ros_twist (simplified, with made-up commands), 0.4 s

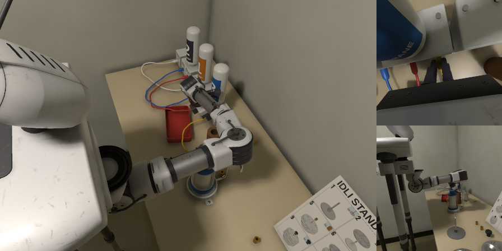R 693 340 47, 39 -2 -92, -1 -100 1, 13. Base. Camera 287 -384 968, 25 59 -77, 93 -38 2

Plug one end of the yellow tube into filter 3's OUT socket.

twist: {linear: {x: 0.002, y: -0.001, z: 0.000}, angular: {x: 0.00, y: 0.00, z: 0.00}}
gripper: {position: 0.030}
cmd_vel: {linear: {x: 0.000, y: 0.000}, angular: {z: 0.000}}
